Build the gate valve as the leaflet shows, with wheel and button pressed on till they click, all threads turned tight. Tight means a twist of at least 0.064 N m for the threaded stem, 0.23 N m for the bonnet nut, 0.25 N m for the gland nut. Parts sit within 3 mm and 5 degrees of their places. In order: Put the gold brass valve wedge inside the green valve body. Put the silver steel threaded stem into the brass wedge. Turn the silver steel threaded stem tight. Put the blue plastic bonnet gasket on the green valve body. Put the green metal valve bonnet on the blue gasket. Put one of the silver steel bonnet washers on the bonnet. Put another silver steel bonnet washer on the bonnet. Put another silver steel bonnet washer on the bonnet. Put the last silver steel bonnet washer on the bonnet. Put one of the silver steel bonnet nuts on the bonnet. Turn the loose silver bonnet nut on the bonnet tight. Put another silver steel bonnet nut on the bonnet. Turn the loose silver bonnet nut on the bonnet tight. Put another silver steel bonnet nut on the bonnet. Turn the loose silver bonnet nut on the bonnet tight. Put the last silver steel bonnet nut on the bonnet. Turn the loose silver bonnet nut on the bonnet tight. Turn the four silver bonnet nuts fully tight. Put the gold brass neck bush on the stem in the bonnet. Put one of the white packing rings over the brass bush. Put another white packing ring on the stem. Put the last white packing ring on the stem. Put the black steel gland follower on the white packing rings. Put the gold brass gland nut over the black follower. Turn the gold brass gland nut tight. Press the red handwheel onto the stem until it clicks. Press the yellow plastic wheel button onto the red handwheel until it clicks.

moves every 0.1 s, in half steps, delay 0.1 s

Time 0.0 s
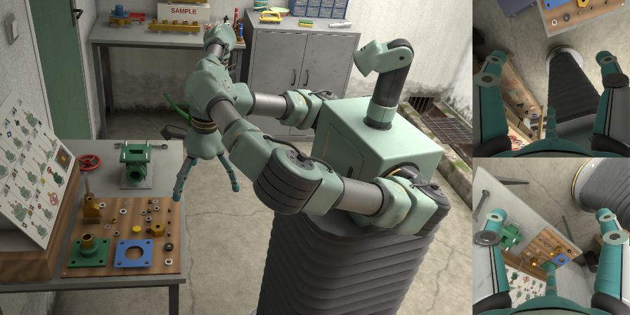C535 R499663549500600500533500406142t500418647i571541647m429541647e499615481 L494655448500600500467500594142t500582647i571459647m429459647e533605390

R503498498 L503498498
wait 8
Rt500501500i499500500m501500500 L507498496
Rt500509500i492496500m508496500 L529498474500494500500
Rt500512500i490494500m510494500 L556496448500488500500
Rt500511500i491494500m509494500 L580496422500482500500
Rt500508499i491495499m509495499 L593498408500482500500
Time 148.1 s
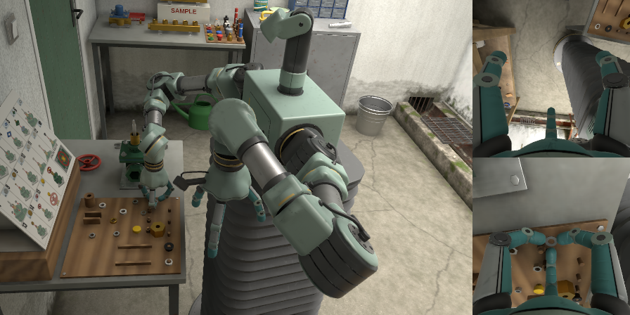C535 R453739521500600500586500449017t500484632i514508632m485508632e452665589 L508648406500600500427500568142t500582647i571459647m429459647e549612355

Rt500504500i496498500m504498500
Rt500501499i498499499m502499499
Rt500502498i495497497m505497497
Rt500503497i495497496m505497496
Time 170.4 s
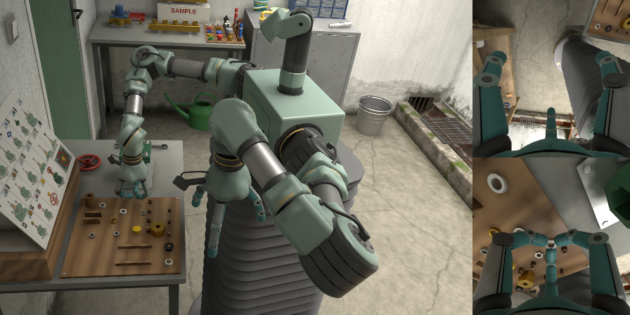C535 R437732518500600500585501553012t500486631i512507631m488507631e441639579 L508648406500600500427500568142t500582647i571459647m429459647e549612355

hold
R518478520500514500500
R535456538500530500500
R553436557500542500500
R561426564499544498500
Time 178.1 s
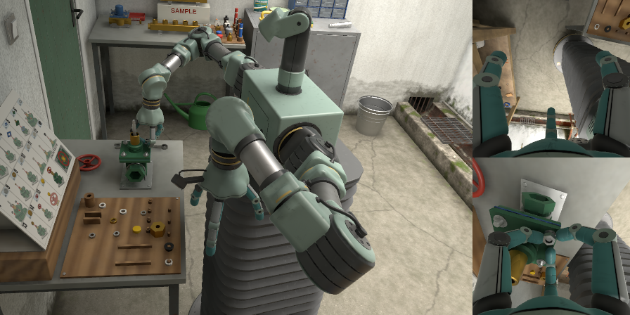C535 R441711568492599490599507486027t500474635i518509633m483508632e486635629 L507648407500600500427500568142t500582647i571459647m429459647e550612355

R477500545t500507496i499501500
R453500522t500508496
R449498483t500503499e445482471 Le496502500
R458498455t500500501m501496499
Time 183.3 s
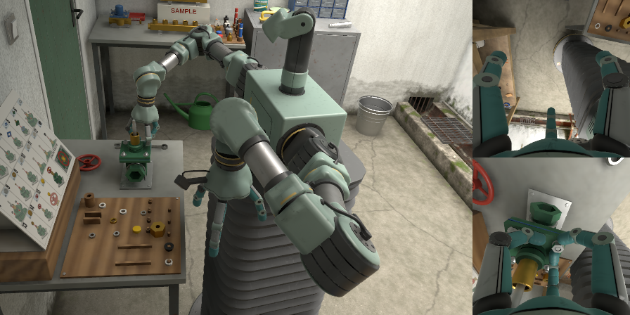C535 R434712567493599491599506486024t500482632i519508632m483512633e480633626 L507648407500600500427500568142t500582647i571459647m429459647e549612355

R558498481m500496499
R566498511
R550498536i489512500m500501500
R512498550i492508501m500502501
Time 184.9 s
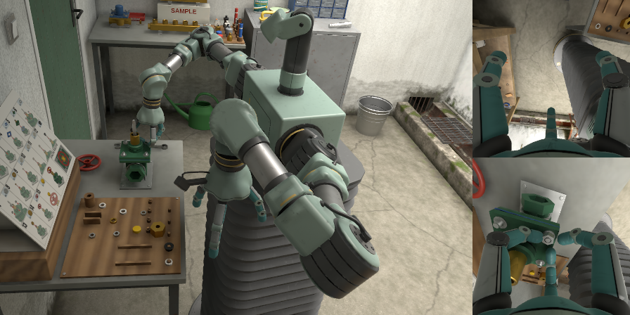C535 R440711568493599490599506486024t500478634i515511633m483509632e485634628 L508648406500600500427500568142t500582647i571459647m429459647e549612355

Rt500502499i502499500
hold
Rt500500501
R499496498
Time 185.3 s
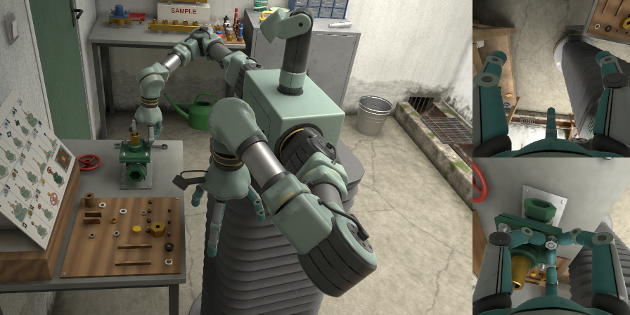C535 R439712569493599490599506485022t500481632i516510632m483510632e484634628 L507648407500600500427500568142t500582647i571459647m429459647e549612355

R482498492t500499500
R468498484i502499501e462486478
R489500472i501500500e465486478
R520500466
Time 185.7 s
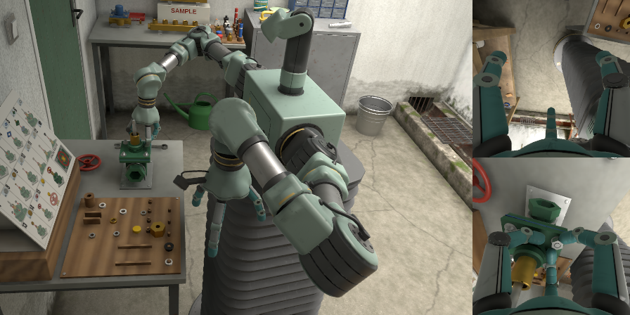C535 R436711567493599491599505485028t500480633i522514634m483510632e480632626 L508648407500600500427500568142t500582647i571459647m429459647e549612355

R547502485i494495499
R554502511i490497499
R534500540i490498499
R507498558t500501500i495500499
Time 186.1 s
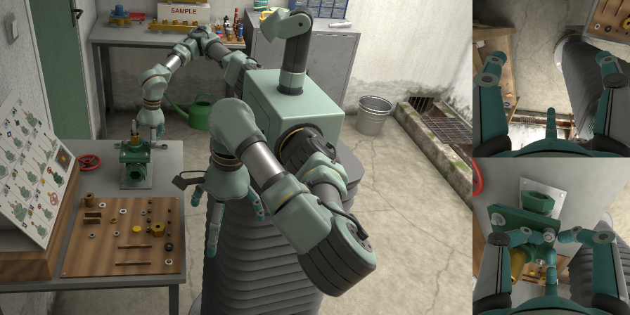C535 R441711567492599490599507486025t500476635i517508632m483510632e485634629 L507648406500600500427500568142t500582647i571459647m429459647e549612355

R478500551i499502500
R456500525t500506497i502502500
R449498483t500502499
R459498452
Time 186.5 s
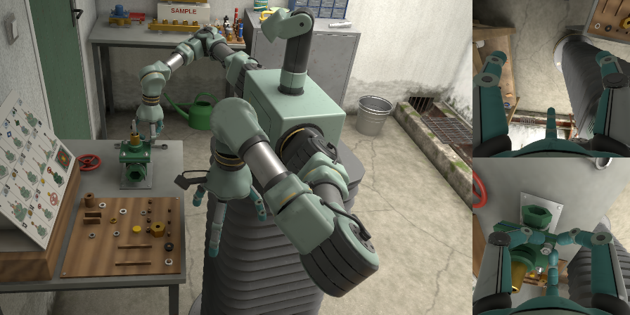C535 R438712572494599490599505486026t500481632i516509632m483520633e486634629 L508647407500600500427500568142t500582647i571459647m429459647e549612355

R488498442m502491499
R525500451t500499500m503491498
R556498482m501496499
R568498510i493504501m499497500
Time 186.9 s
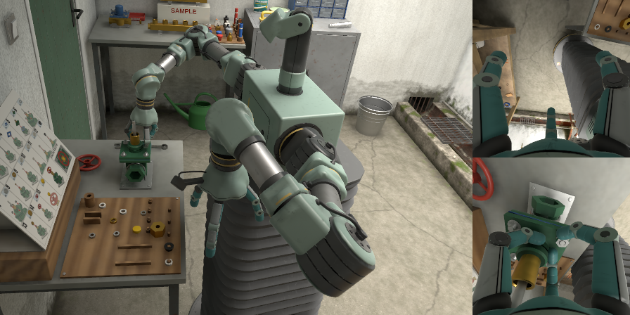C535 R436712566492599490599506485026t500481632i525501632m485510632e480633626 L506648407500600500427500569142t500582647i571459647m429459647e549612355

R551498538i490510501m499500500
R512498550i493508501
R477500545t500507497
R452500520t500508497i500501500
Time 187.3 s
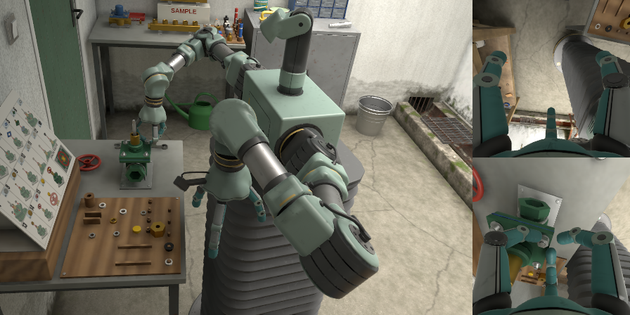C535 R442712571493599490599506486024t500477634i516509632m484509632e488635630 L508648406500600500427500568142t500582647i571459647m429459647e550612355

R447498484t500503499
R459500456t500500501m502495499e435478466 Le497502499
R492500445m502489499
R529498454m503491498
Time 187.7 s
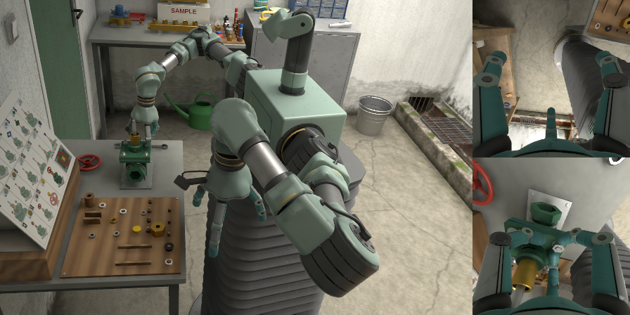C535 R434712567493599491599506486024t500481633i519508632m484512633e480632626 L507648407500600500427500568142t500582647i571459647m429459647e549612355

R558498481t500499500m500496499
R566498511
R550498536i490512501m499501500
R512498550i492510501
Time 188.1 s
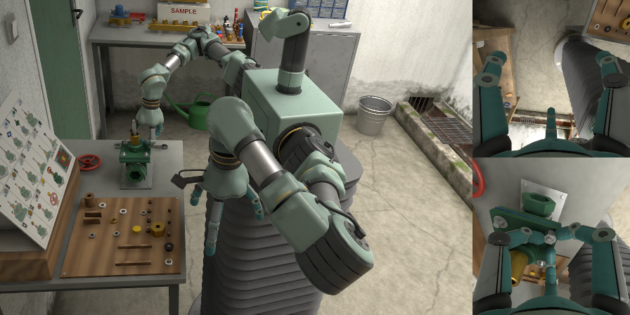C535 R441711567492599490599507486025t500477634i519506632m484508632e483633628 L507648407500600500427500568142t500582647i571459647m429459647e549612355

R477500545t500506497i498502500
R453500522t500507497i501499500
R449498483t500503499
R458500455t500501500m502495499
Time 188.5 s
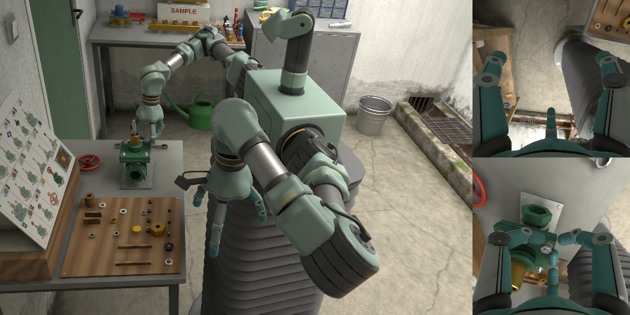C535 R437711572494599490599505486027t500482632i516510633m482520634e485634629 L508648407500600500427500568142t500582647i571459647m429459647e549612355

R489498444t500499500m503491498
R528500452m504492498
R558498481m500496499
R568500510i493506500
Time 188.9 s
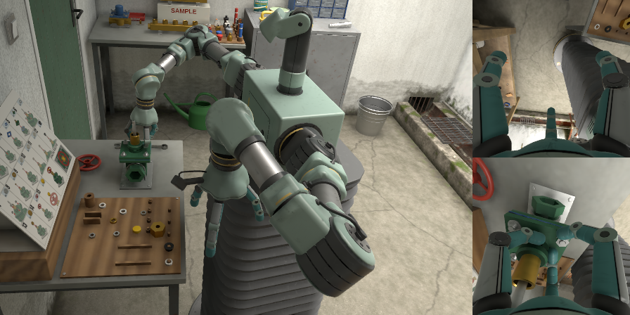C535 R436711566492599491599506485025t500481632i525501632m485510632e480633626 L506648407500600500427500569142t500582647i571459647m429459647e549612355

R550498536i490512501m498500501
R512498550i492510501
R478500547t500506498i498502501
R456500525t500507497i500499500
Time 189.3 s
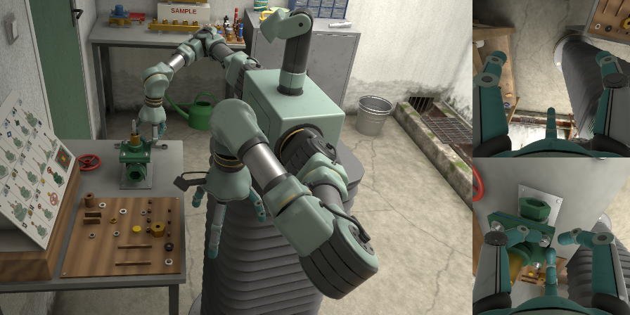C535 R441711571493599490599506486025t500477634i515511633m483509633e488635630 L508648406500600500427500568142t500582647i571459647m429459647e549612355

R470498492t500503499i502498500
R495500471t500501500m501495499
R507500471t500499501m500490499
Rm500490498
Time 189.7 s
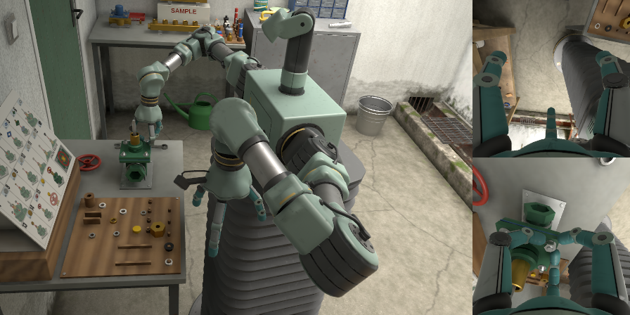C535 R438712570493599490599506486025t500481632i519509633m483512633e485634628 L507648407500600500427500568142t500582647i571459647m429459647e549612355

R505496493t500499500
Ri495501499m500499500
Rm500501500
R502496495i494501498
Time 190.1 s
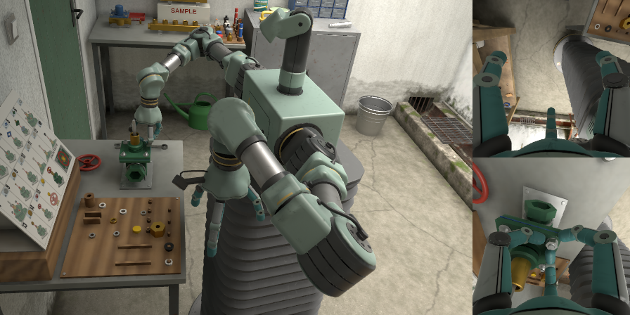C535 R438712569493599490599506486025t500481633i521509634m483508632e484634628 L507648407500600500427500568142t500582647i571459647m429459647e549612355

R484496488i493502498
R469496478i492502497m500501500
R488496467i491501497
R522496462i489500495
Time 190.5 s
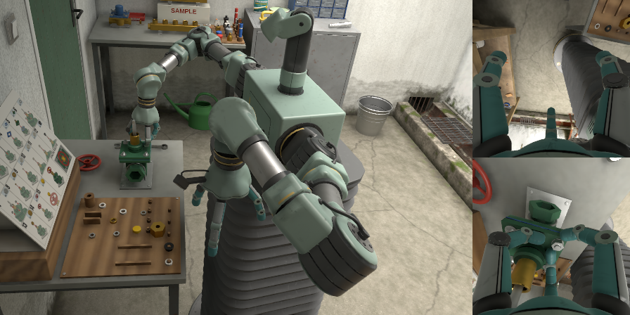C535 R435712568493599491599506485028t500481632i524511635m483509632e482634627 L508648407500600500427500568142t500582647i571459647m429459647e549612355

R553496479i485499494
R562496504i480503493
R544496533i476507493
R515496547i477507492
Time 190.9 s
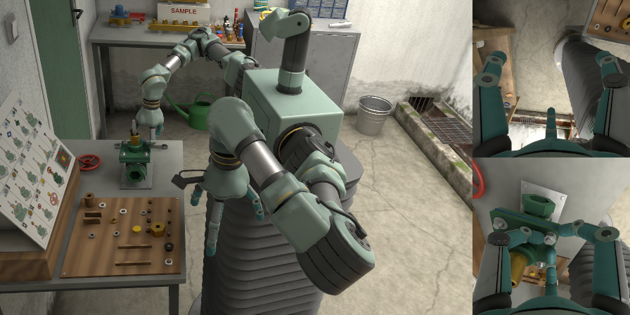C535 R441712567492599490599507486028t500476634i521508633m483510633e484634628 L507648407500600500427500568142t500582647i571459647m429459647e549612355

R480500546t500507497i497501499
R455498521t500507497i506499503
R449498483t500503499i509499504
R458498455t500500501i507499503m502495499
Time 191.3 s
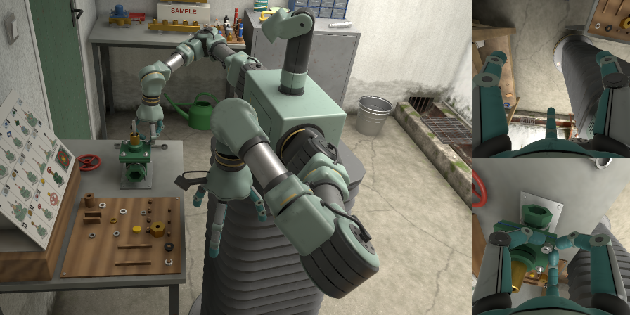C535 R438712573494599490599505486023t500481632i512510630m483518633e488635630 L508648407500600500427500568142t500582647i571459647m429459647e549612355

R489498444t500499500e450486473 Le497500502
R526500453t500499500m502490498
R557498479m500497499
R563500506i491505500
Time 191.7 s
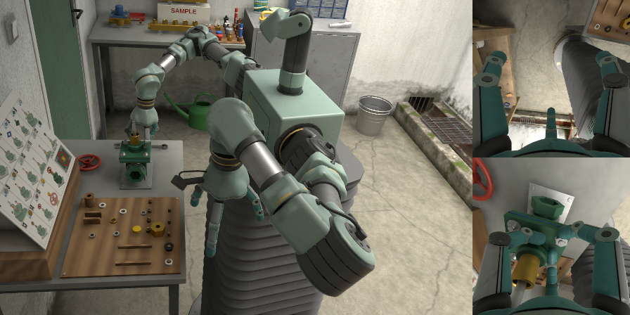C535 R437711566492599491599506486027t500481632i527501632m484509632e481633627 L506648407500600500427500569142t500582647i571459647m429459647e549612355

R533500518i487510500m499500500
R493498520i492506500
R482500517i498501500
R485500511t500504499i501499501
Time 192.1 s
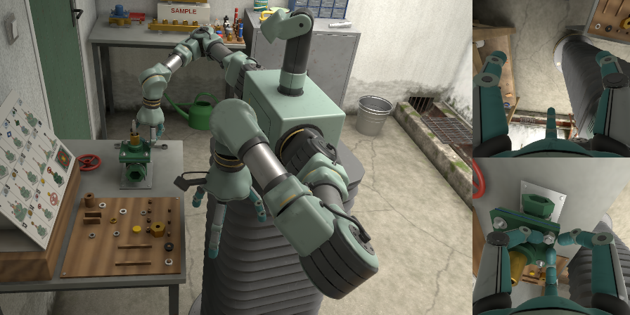C535 R440711568493599491599506486023t500479633i515511632m483509632e485634628 L508648406500600500427500568142t500582647i571459647m429459647e549612355

Ri502499500
Rt500501500
Rt500499500
R504492500t500497500i504501501m499501500
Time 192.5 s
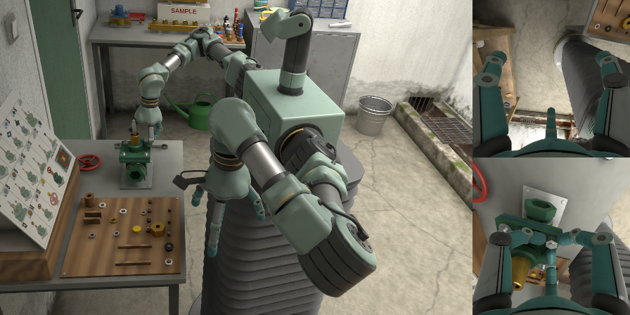C535 R438712569493599490599506485021t500482632i516510632m483509632e484634628 L507648407500600500427500568142t500582647i571459647m429459647e549612355

R511464507i504501501
R521434513i503501501
R541428495501490502500i501500500
R561444466503480501500
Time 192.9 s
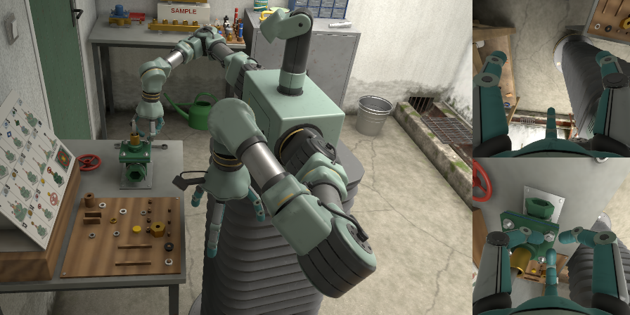C535 R441703570492599490599506486026t500479632i519511633m482510632e489634631 L507648407500600500427500568142t500582647i571459647m429459647e549612355

R571470426506468499500i499500500
R566488398508462498500
R556506379508460498500e380464430
R544518374506460499500e364462405
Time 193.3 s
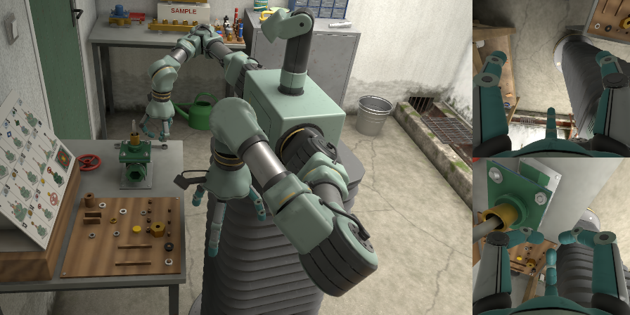C535 R453700554494600493599506508026t500479632i518511633m482510632e477631624 L508648407500600500427500568142t500582647i571459647m429459647e549612355

R528530374506458499500e358478383
R513540376504458500500e365494363
R494554379503458498500
R478560384503460498500
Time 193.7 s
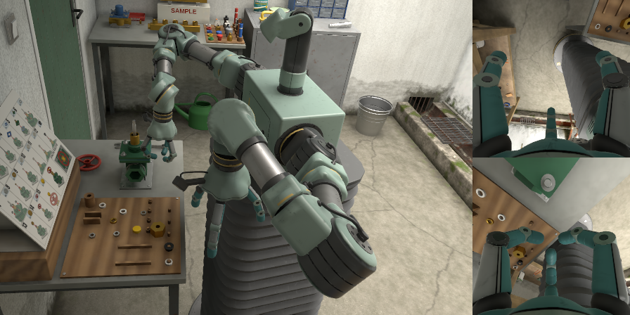C535 R456707532496600496594505534026t500479632i518511633m482510632e453628601 L507648406500600500427500568142t500582647i571459647m429459647e549612355

R467566388503460498500
R461568394503458498500
R462568404503458498500
R467564417503460498500
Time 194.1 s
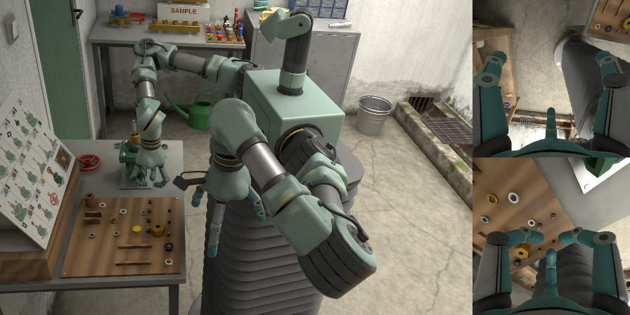C535 R449720512499600499582501557026t500479632i518511633m482510632e440634578 L507648406500600500427500568142t500582647i571459647m429459647e549612355

R477560444502470499500
R487554468502482499500
R496536489500492500500
R499516498
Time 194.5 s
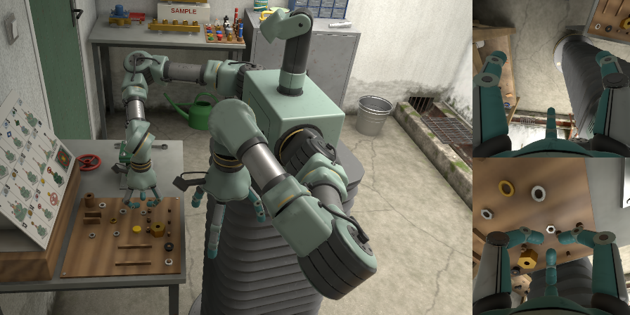C535 R446729504501600501574499568026t500479632i518511633m482510632e437639568 L508648406500600500427500568142t500582647i571459647m429459647e549612355

hold
R502498503
hold
hold
hold
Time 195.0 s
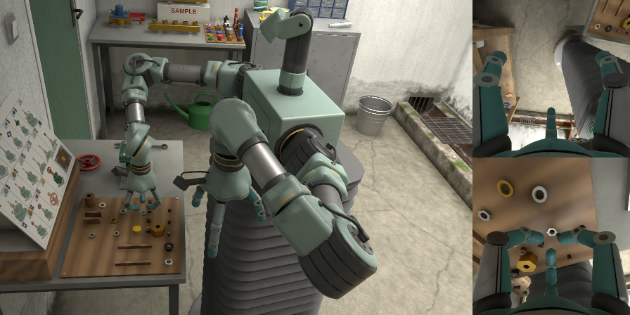C535 R446731504500600500573500568026t500479632i518511633m482510632e437641567 L508648406500600500427500568142t500582647i571459647m429459647e549612355

hold
R500498504
hold
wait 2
R501524502e499510489
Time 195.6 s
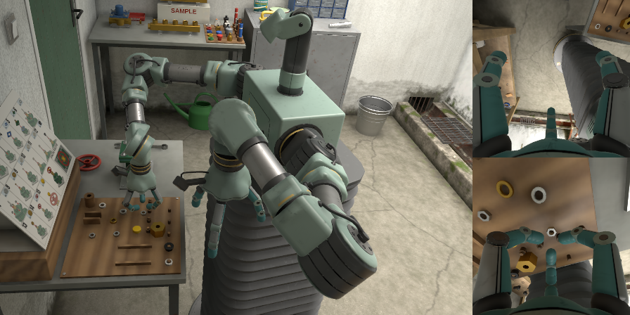C535 R446731505500600500573500568026t500479632i518511633m482510632e437641567 L508648406500600500427500568142t500582647i571459647m429459647e549612355

R502546503e500528488
R504552502
R502536503
R501516502
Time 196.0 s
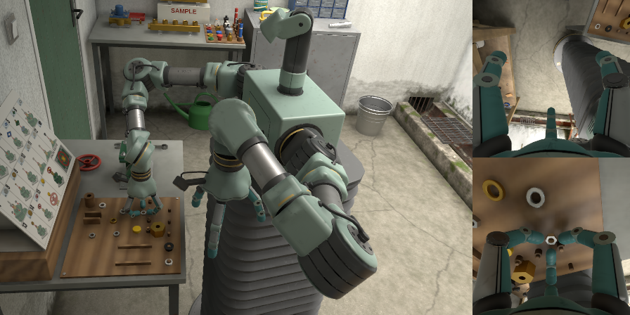C535 R446738505500600500573499568026t500479632i518511633m482510632e438645566 L507648406500600500427500568142t500582647i571459647m429459647e549612355

hold
hold
Rt500504500i496498500m503498500
Rt500505500m504498500
Ri496497500
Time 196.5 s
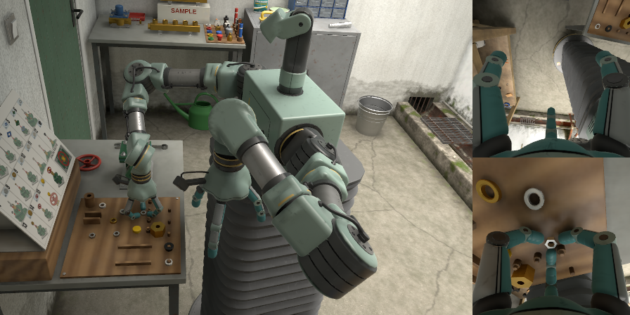C535 R446739505500600500573500568023t500480632i517510633m483509632e438646566 L508648406500600500427500568142t500582647i571459647m429459647e549612355

Rt500504500i496497500m504498500
Rt500504500i496497500m504498500
Rt500504500i495498500m504498500
Rt500500499i497499498m502499498
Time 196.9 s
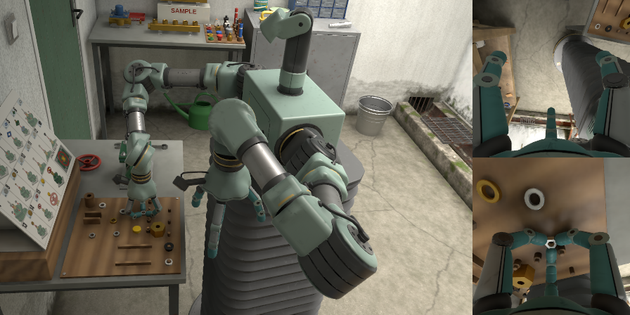C535 R446739505500600500573500568014t500485633i513507633m487508633e438646566 L508648406500600500427500568142t500582647i571459647m429459647e549612355

Rt500503497i494496495m506496495
Rt500506495i490494491m510494492
Rt500507495
hold
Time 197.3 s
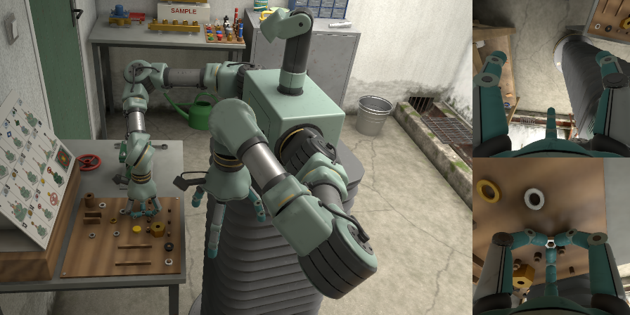C535 R446739505500600500573500568012t500485632i512506632m488506632e438646566 L508648406500600500427500568142t500582647i571459647m429459647e549612355

R503492501
R503482501i491495494
R501464502
R502452503
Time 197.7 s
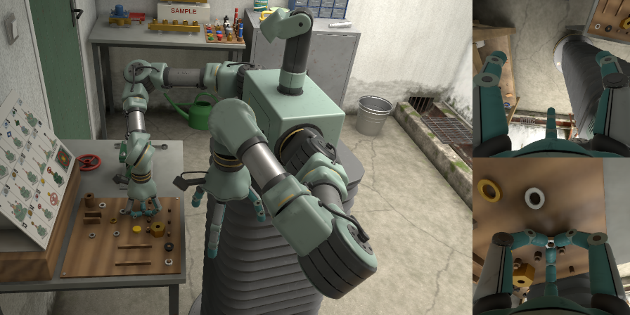C535 R446738505500600500573500568012t500485631i512507632m488506631e438644566 L508648406500600500427500568142t500582647i571459647m429459647e549612355

R502460503
hold
R503492501
hold
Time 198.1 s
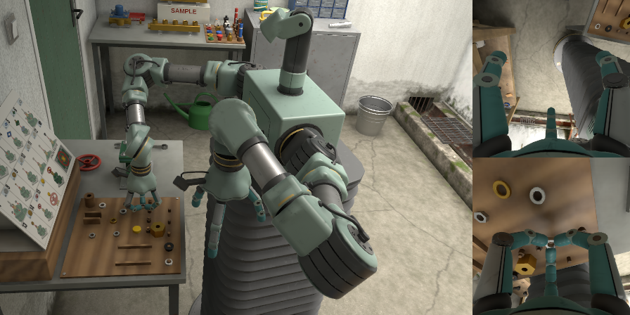C535 R446732505500600500573500568012t500485631i512507632m488506631e437641567 L508648406500600500427500568142t500582647i571459647m429459647e549612355

hold
R485480522500502500500
R468462545500506500500
R452444569500510500500
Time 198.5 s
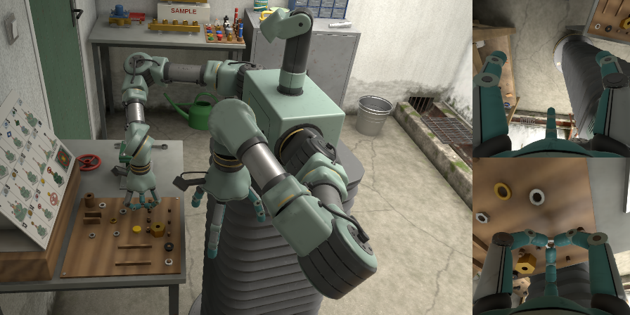C535 R444730506500600500574500568012t500485631i512507632m488506631e438640568 L507648406500600500427500568142t500582647i571459647m429459647e549612355

R448436578500510500500
R443432583500510500500
R442430584500510500500
R442430584500510500500
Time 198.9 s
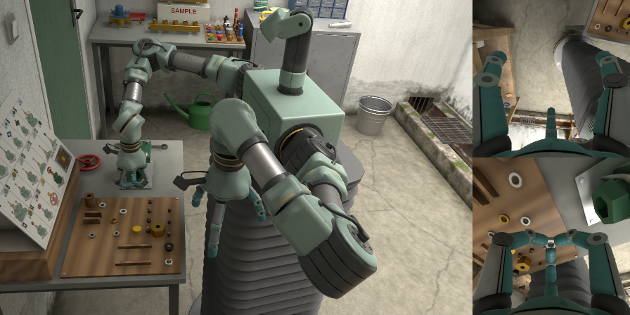C535 R433718522500600500578500562012t500485631i512507632m488506631e443630585 L508648407500600500427500568142t500582647i571459647m429459647e549612355

R442430584500510500500
R442432581501510502500e537460557
R447436581501510502500e535466549
R466460579501508502500e535476545
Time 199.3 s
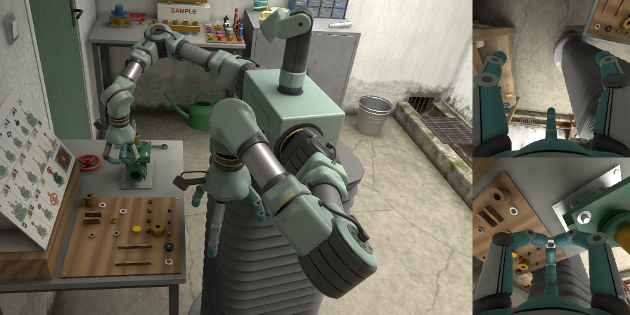C535 R424707535500600500582500558012t500486631i512507632m488506631e449625595 L507648406500600500427500568142t500582647i571459647m429459647e549612355

R489486575500506500500
R507516558
R513526536
R512524516
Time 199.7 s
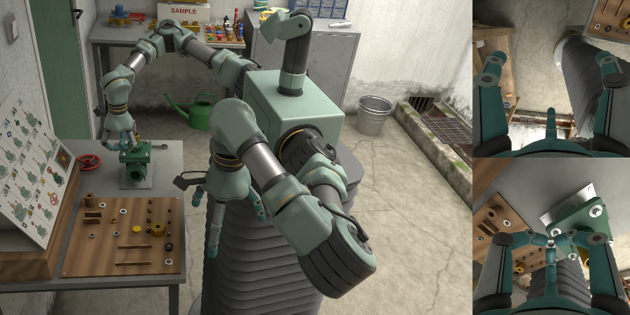C535 R421706547500600499583500555012t500486631i512507632m488506631e456623604 L508648407500600500427500568142t500582647i571459647m429459647e549612355

hold
R503502501i491494494m510496494
hold
hold
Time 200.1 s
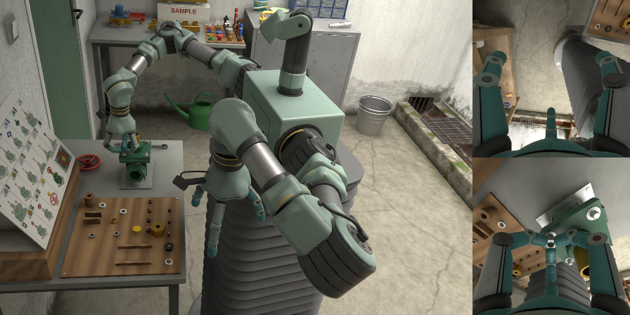C535 R422708548500600500583500555012t500486631i512506632m488507632e456624605 L507648407500600500427500568142t500582647i571459647m429459647e549612355

hold
R503498501
R504500500
R504506500
R503508501
R502510499
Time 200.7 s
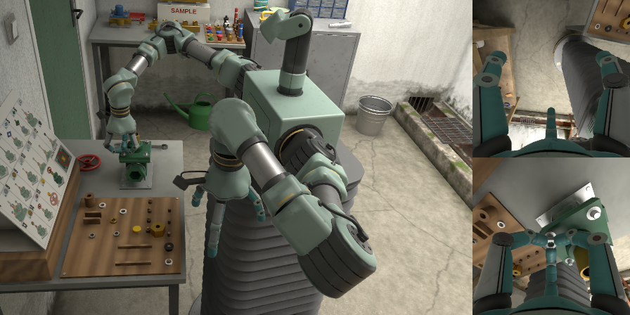C535 R422709548500600500583500555012t500485631i512506632m488507632e456625605 L507648407500600500427500568142t500582647i571459647m429459647e549612355

R502510499
hold
hold
hold
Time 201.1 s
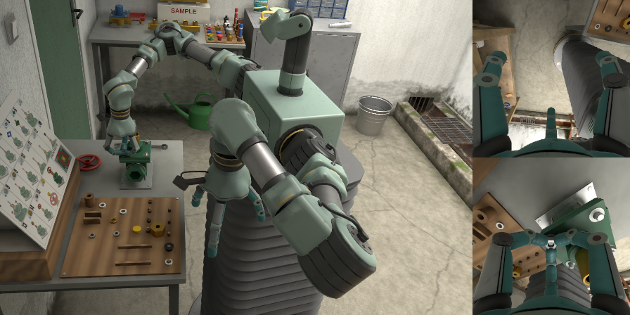C535 R422710548500600500583500555012t500486631i512506632m488507631e456625605 L507648407500600500427500568142t500582647i571459647m429459647e549612355

hold
R503498501
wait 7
Rt500504498i493496495m507497495
Rt500501500i498499499m502499499
Rt500499500i501500500m499500500
Rt500498500i502501500m498501500
Rt500497500i503502500m497502500
hold
